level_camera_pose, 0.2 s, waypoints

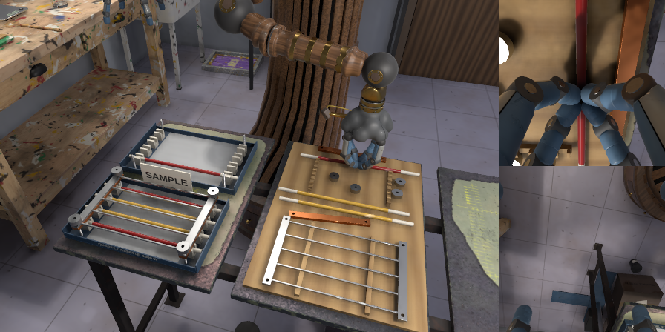R -420 493 1440, 0 100 0, 63 0 -77, 195, tips 0 -110 179, 109 0 179, 0 109 179, -109 0 179. L 304 705 838, 0 100 0, -48 0 88, 5, tips 0 12 175, 12 -2 175, 2 -12 175, -11 2 175. Camera 730, 0 65 76, 100 1 0
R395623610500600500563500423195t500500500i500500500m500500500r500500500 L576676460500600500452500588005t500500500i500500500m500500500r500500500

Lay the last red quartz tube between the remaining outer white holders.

L576675460500600500452500588000t500481486i469503476m497531476r529496477
